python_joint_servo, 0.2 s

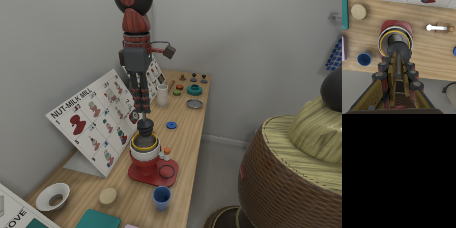R joints -4 8 23 96 -1 53 -2, 568 32 295, -1 -2 -100, 10 -99 1, 9. Torso joints 273. Base. Camera 412 451 574, 13 -81 -57, -98 -18 3
arm.servo_j([-0.062, 0.146, 0.398, 1.684, -0.016, 0.921, -0.030])
arm.gripper.move(0.009)
torso.move(0.273)
base.move(0.000, 0.000, 0.000)

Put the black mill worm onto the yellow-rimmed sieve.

arm.servo_j([-0.077, 0.149, 0.401, 1.685, -0.005, 0.913, -0.027])
arm.gripper.move(0.000)
